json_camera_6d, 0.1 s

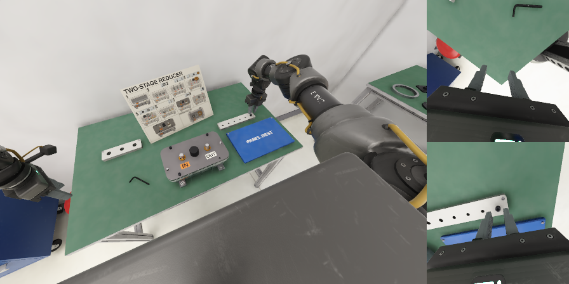R 239 -190 878, 0 57 82, 91 -34 24, 25. L -496 161 467, 1 57 82, 81 48 -33, 48. Base. Camera 668, 0 -57 -82
{"right": {"position": [0.239, -0.190, 0.878], "rotation": [-0.411, -0.749, 0.520, 0.912, -0.336, 0.237], "gripper": 0.025}, "left": {"position": [-0.496, 0.161, 0.467], "rotation": [0.581, -0.672, 0.460, 0.814, 0.475, -0.334], "gripper": 0.048}, "base": [0.000, 0.000, 0.000]}

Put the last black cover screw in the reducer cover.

{"right": {"position": [0.239, -0.180, 0.893], "rotation": [-0.411, -0.750, 0.518, 0.912, -0.337, 0.236], "gripper": 0.025}, "left": {"position": [-0.497, 0.161, 0.467], "rotation": [0.581, -0.671, 0.461, 0.814, 0.476, -0.333], "gripper": 0.048}, "base": [0.000, 0.000, 0.000]}
